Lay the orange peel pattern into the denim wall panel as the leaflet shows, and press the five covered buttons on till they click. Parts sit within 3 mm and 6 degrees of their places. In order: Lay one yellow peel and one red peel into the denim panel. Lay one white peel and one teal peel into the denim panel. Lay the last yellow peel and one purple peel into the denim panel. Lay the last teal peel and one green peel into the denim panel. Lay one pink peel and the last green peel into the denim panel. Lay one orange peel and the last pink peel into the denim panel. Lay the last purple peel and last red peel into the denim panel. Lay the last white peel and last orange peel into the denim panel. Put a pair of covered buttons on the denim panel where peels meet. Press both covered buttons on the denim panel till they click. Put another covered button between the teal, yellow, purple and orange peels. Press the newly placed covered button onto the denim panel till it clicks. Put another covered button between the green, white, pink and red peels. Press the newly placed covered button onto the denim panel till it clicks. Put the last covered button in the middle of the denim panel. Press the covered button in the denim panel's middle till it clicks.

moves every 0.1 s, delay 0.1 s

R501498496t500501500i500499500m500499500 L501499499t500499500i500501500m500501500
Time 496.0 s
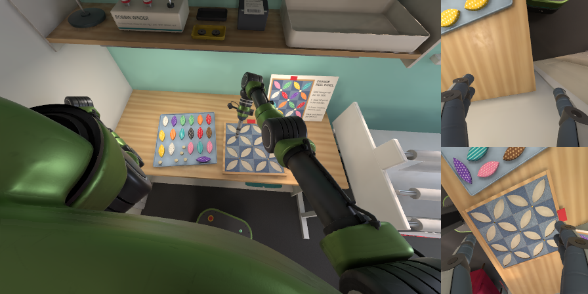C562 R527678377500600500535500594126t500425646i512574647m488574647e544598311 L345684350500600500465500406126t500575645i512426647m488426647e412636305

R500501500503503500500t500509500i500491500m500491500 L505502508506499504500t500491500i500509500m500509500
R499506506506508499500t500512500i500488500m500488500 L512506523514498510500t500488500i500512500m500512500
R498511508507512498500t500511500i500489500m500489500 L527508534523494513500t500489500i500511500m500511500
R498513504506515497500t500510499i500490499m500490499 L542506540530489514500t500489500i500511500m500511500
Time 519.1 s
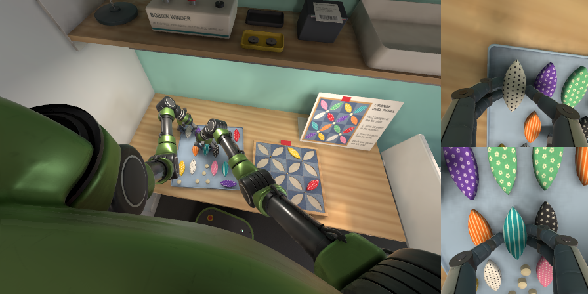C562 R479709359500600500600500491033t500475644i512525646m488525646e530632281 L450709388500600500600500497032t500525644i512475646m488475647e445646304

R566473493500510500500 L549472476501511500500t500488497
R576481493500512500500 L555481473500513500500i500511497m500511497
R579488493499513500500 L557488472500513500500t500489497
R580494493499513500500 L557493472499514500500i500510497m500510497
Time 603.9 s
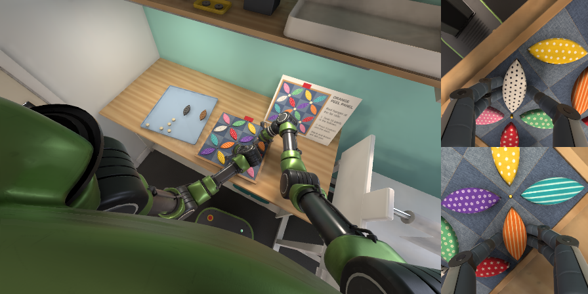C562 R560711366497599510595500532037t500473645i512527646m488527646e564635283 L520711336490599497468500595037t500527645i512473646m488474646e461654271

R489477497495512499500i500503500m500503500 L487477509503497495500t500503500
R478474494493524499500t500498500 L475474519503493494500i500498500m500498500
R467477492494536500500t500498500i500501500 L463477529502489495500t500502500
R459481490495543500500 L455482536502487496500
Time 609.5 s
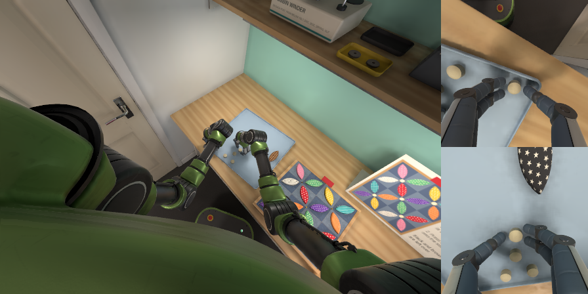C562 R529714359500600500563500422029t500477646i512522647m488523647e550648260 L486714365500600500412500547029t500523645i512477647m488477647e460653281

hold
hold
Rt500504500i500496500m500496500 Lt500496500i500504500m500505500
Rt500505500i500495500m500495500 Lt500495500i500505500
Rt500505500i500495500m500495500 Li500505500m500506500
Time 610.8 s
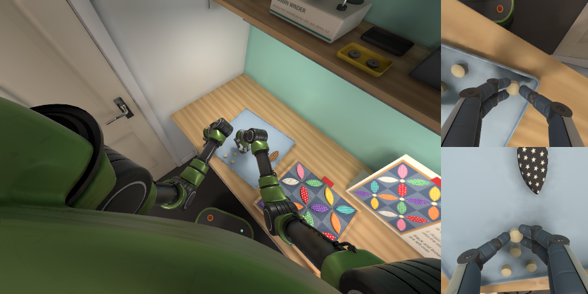C562 R529710359500600501563500422014t500485644i512515646m488516646e550648259 L486710365500600500412500547014t500516644i512485646m488485646e460653281

R501470493500503500500t500508497 L497470494500527500500
R501477492500503500500i500494497 L496477493501531500500
R501486492i500494498m500493498 L496485494501527501500
R501491494 L497491496501519501500t500492497m500508497
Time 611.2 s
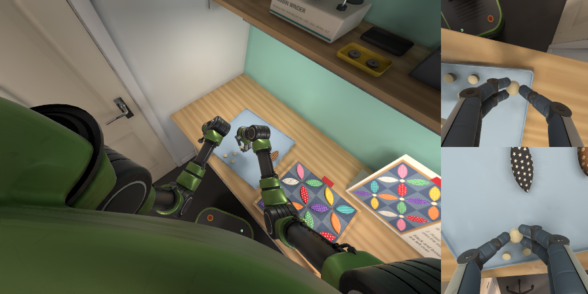C562 R529701357500600501560501420014t500485644i512515646m488516646e551649257 L485701363500600500431500572013t500515645i512485646m488485646e457654276

R501496497499501500500 L499495498500510500500i500506498
Lt500493497
Lm500507497
R500499499 Lm500507498
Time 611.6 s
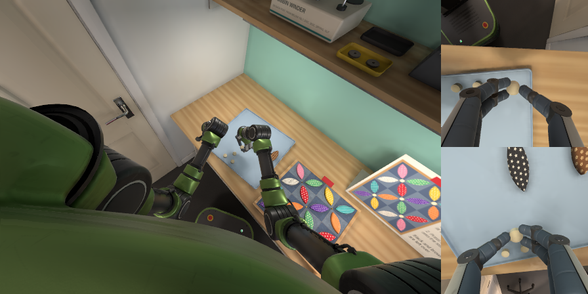C562 R529700356500600500560500420014t500485644i512515646m488516646e551650256 L485699363500600500441500580014t500516645i512485646m488485646e455654273

hold
hold
hold
B499499497
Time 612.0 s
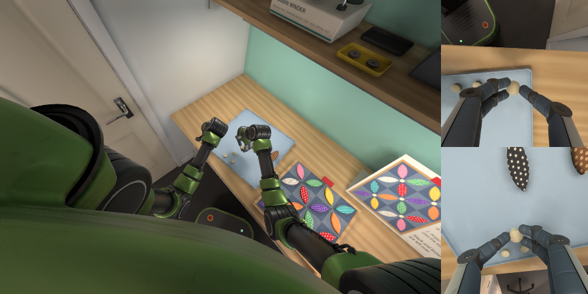C562 R529699356500600500560500420014t500485644i512515646m488516646e551650256 L485699363500600500440500580014t500516644i512485646m488484646e455654273

B495496489
B490491477
R501498497501500500500t500507498 B484487465
R502498496 B479483454
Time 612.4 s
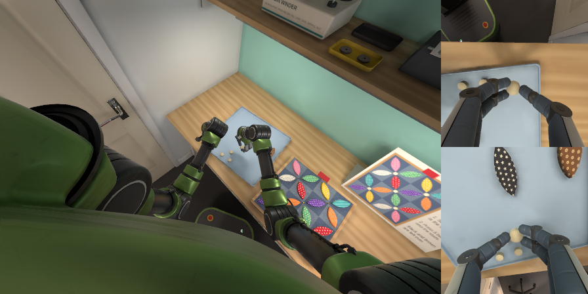C562 R530700355500600499560500420014t500485644i512515646m488516646e551650256 L485700362500600500440500580014t500516644i512485646m488484646e455654271

L502498497 B474479444
B470476435
B467475429
Rt500507498i500495498m500494498 B466474425
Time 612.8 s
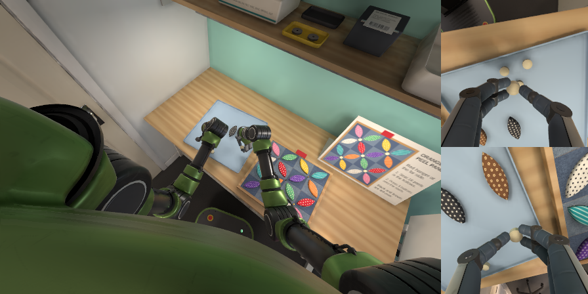C562 R529699356500600500560500420014t500484645i512515646m488516646e549650259 L485699362500600500440500580014t500516644i512485646m488484646e453654273

B465473422
Rt500506498 B464472422
B465473424
Ri500496499 B467474428
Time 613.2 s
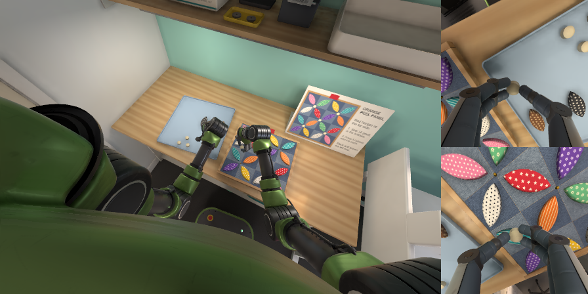C562 R529699356500600500560500420014t500484645i512515646m488516646e549650260 L484699363500600500440500580014t500516644i512485646m488484646e453654273

B470476433
B473479441
B478483451
Rm500495498 B483486462
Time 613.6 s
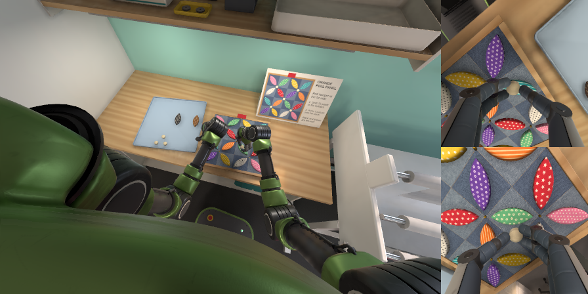C562 R529699357500600500560501420014t500484645i512515646m488516646e549650259 L484699363500600500440500580014t500516644i512485646m488484646e453654274

Rt500505498 B488490473
R499500501 B493495485
hold
hold
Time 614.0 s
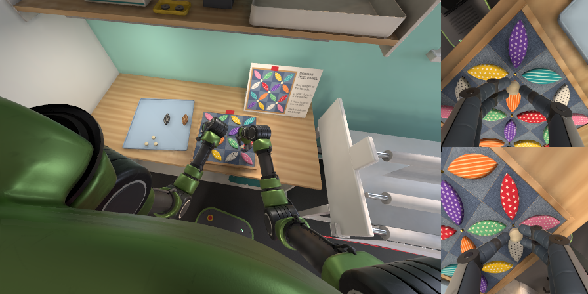C562 R529699357500600500560501420015t500484645i512515646m488516646e550650258 L484699364500600500440500580014t500516644i512485646m488484646e455654274

Rt500507498i500494498m500493498
hold
hold
hold
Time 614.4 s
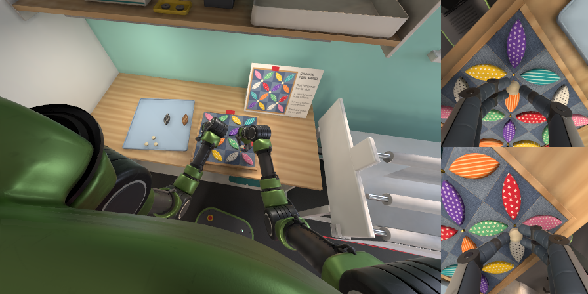C562 R529699356500600500560500420014t500484645i512515646m488516646e551650256 L485699363500600500440500580014t500516644i512485646m488484646e456654272

hold
hold
Ri500496498m500495498
Rt500506498
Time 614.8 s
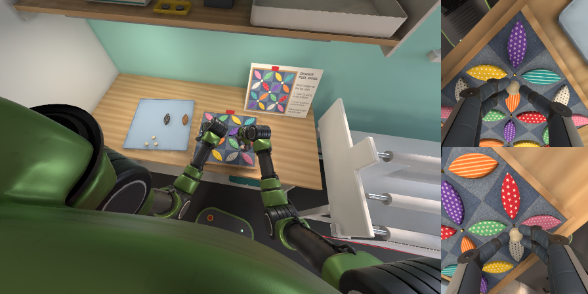C562 R529699356500600500560500420014t500484645i512515646m488516646e551650256 L485699363500600500440500580014t500516644i512485646m488484646e455654273

hold
hold
R498508499 L498508498
R496518499t500507497i500495498m500494498 L496517497500499500500
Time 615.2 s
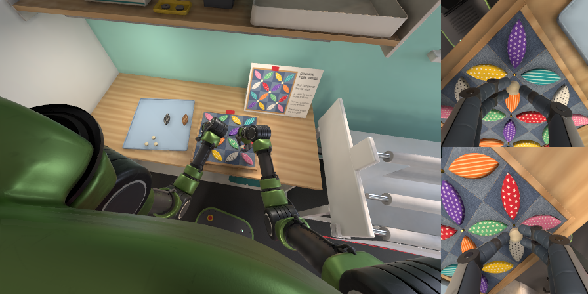C562 R529699356500600500560500420015t500484645i512515646m488516646e551650256 L485699363500600500440500580014t500516644i512485646m488484646e455654273

R496524500 L495524497
R497524499i500495499m500493498 L497524498m500508497
R499519499t500508498i500494499 L499519499
R500513499t500508497i500493498m500492497 L500513499
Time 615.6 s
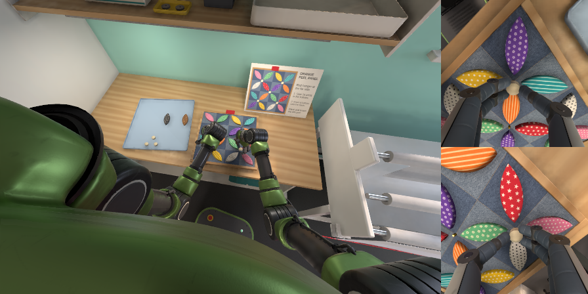C562 R528708356500600500560500420014t500484645i512515646m488516646e551650256 L483707362500600500440500580014t500516644i512485646m488484646e455654271

R500507499 L500507499
R500503499t500508497i500494498m500493498 L500504499
hold
hold
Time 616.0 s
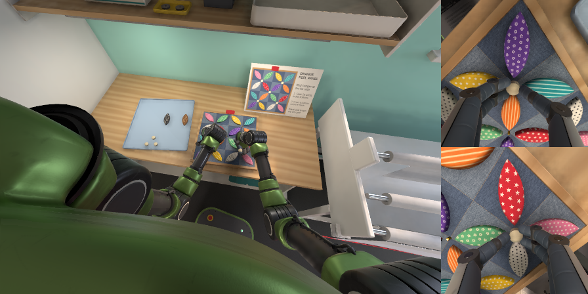C562 R528710357500600500560500420014t500485645i512515646m488516646e550650257 L483710363500600500440500580014t500516644i512485646m488485646e455655271

Rt500506498i500495498 L500500499t500491497i500507497m500509496
Lt500492498i500507498m500509497
Ri500494498 Lt500491497
Rt500508497m500492497 Lt500492497
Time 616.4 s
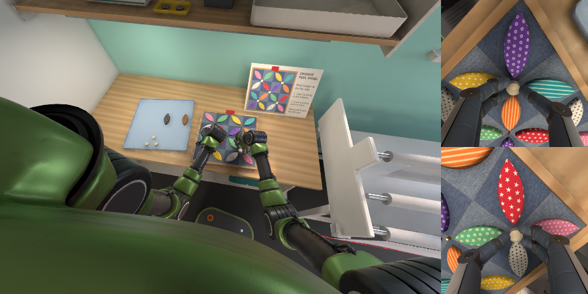C562 R528710357500600500560500420014t500485645i512515646m488516646e550650257 L483710363500600500440500580013t500516645i512485646m488485646e455654271

Rt500505498i500496498m500495498 Lt500495498i500504498m500506498
R500501499t500501500i500499500m500499500 L500501499t500499500i500501500m500501500
Rt500499500i500501500m500501500 Lt500501500i500499500m500499500
R500500499t500497500i500502500m500502500 L500500499t500503500i500498500m500498500
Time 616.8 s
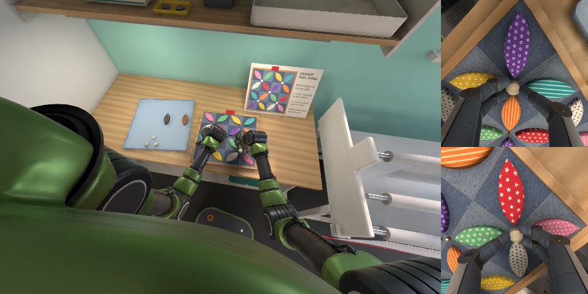C562 R528710357500600500560500420015t500485645i512516646m488517647e550650257 L483710363500600500440500580015t500516645i512484646m488484647e455655271

R500497500t500495500i500503500m500503500 L500497499t500504500i500497499m500497499
R500492500t500493501i500505500m500504500 L500492500t500505500i500496499m500497499
R500487499t500492501i500505500m500505500 L500487499t500505501m500497500
R502485496m500503500 L502485497i500497500m500497500
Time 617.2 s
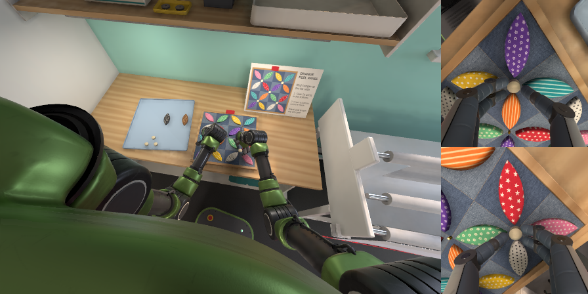C562 R528709357500600500560500420024t500479645i512520646m488521647e550650256 L483709362500600500440500580022t500520644i512481645m488481646e455654271

R505487492t500498500m500501500 L505487492t500502501i500498501
R510493486 L510492485t500502500i500498501
R512499484 L511499483
R509506488 L508506487t500501500
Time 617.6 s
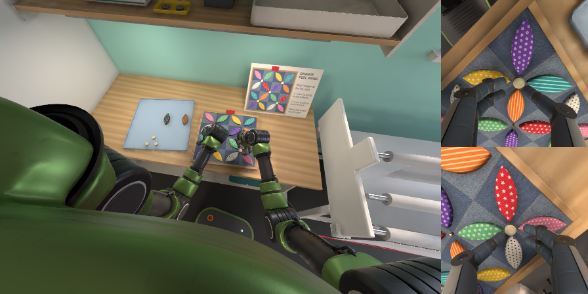C562 R530705354500600500560500420030t500476645i512523646m488523647e551650254 L486705359500600500440500580027t500523645i512478646m488478646e454655270

R505510494 L504510494
R501513498 L501513498
R500512499 L500512500
R500509499 L500509499
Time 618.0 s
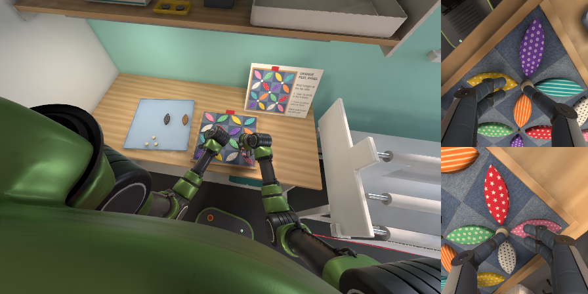C562 R532708352500600501560501420029t500477645i512523646m488523647e552651252 L487708358500600500440500580027t500523645i512478646m488478646e454655269

Rt500499501 Lt500502501
Rt500498502 Lm500499501
R501505498 L500504499t500503502
R501498498t500497502 L500498499
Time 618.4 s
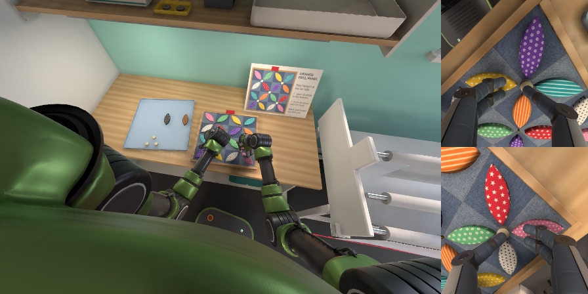C562 R532709353499600502560502420027t500478644i512523646m488523647e552651253 L487709359499600502440498580027t500522644i512478646m488478646e454655270

R503491499 L494490500498497499500
R508482501499501499500t500497502 L478481502499491499500t500503502
R513476504499503499500t500499500 L459475504500484499500t500501500
R518477504500504500500t500501499 L442478505500478500500t500499499
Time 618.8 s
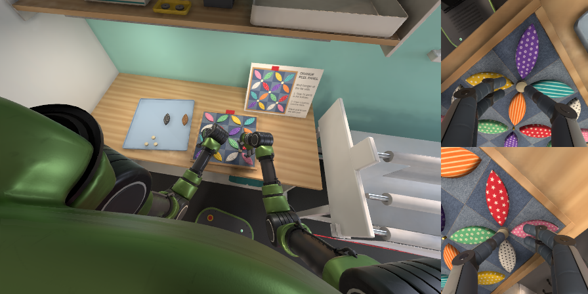C562 R533705352500600501559501419031t500475647i512523646m488523647e552651251 L483705358500600500435500576030t500525646i512478646m488477647e453655268

R521483506500505500500 L433484506500475500500
R523490507500505500500 L429490507500473501500
R524495508500505500500 L428494508500472501500
R525498508500505500500 L427498508500472501500
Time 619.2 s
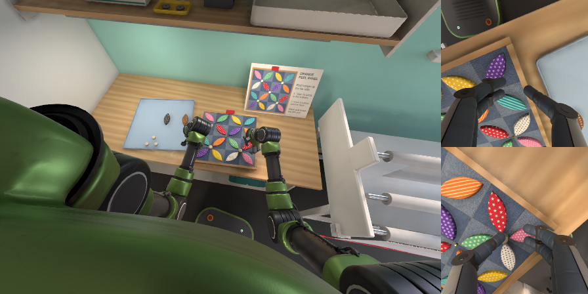C562 R541700355500600500554501416029t500476645i512523646m488523647e554651253 L460699361501600500415500553029t500524645i512478646m488477647e452655268

R525499508500505500500 L427499508500472501500
R524499507500506500500 L427499508500472501500
R524499507500506499500 L428499508500472501500
R524499507500505499500 L428499508500472501500
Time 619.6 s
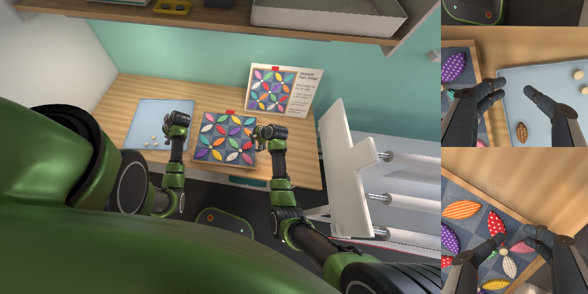C562 R550699358499600500548501413029t500476645i512523646m488523647e555650256 L434699364501600500402501521029t500524645i512478646m488477647e451654273

R524499507500505500500 L427499508500472501500
R524499507500505500500 L427499509500472501500
R524499507500506500500 L427499508500472501500
R524500507500505500500 L427499508500472501500
